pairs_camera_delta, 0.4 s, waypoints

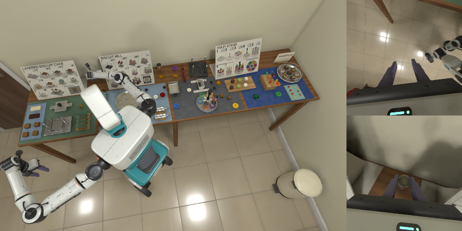R -688 -370 1650, -23 -22 95, 93 -33 15, 40. L -852 370 1187, 2 45 89, 86 -46 22, 52. Base. Camera 2175, -2 -45 -89

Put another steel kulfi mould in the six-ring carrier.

R: position x=+0 y=-28 z=-59 grip=-10 | L: position x=+0 y=+0 z=+0 | base forward=+0 left=+0 turn_left=+0.0
